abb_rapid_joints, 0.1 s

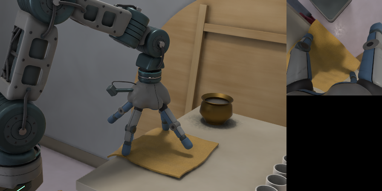R joints -21 -48 11 109 0 60 -21, 340 389 904, 0 0 -100, 0 100 0, 160, tips 0 -93 158, 124 0 138, 0 93 158, -124 0 138. Torso joints 518. Camera 895 -444 1389, -53 77 -34, 82 58 3
MoveAbsJ [-21.2,-47.8,11.4,109.0,-0.2,59.5,-20.7], vmax, fine, tool0;
g_MoveTo 160.4;
Set_thumb [0.0,-93.2,157.6];
Set_index [124.0,0.0,138.2];
Set_middle [0.0,92.7,157.6];
Set_ring [-124.0,0.0,138.2];
Set_torso [518.0];

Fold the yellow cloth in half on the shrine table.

MoveAbsJ [-21.4,-47.8,10.6,108.5,-0.1,61.0,-20.5], vmax, fine, tool0;
g_MoveTo 160.2;
Set_thumb [0.0,-90.2,158.6];
Set_index [123.7,0.0,138.4];
Set_middle [0.0,89.2,159.0];
Set_ring [-123.7,0.0,138.4];
